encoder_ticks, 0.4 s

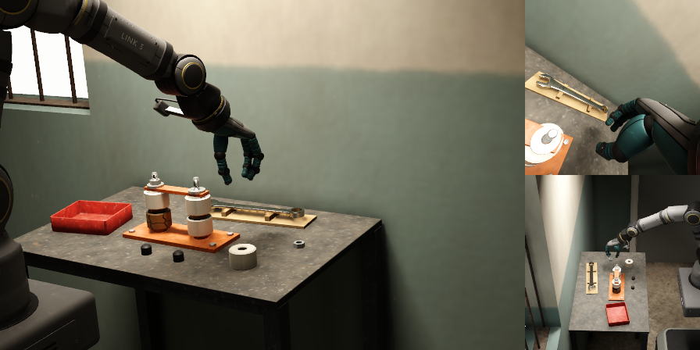R joints -4 15 -20 110 4 19 4, 526 -114 921, 0 0 -100, 94 -35 0, 28, tips 13 19 104, 20 60 105, 5 60 106. Torso joints 492. Base. Camera -609 -860 1319, 82 50 -28, 51 -86 -6
2006,2224,1824,3300,2090,2261,2092,28,13,19,104,20,60,105,5,60,106,492,0,0,2048

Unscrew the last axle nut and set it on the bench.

1551,2307,1503,3205,1808,2563,2882,28,13,19,104,20,60,105,5,60,106,492,0,0,2048
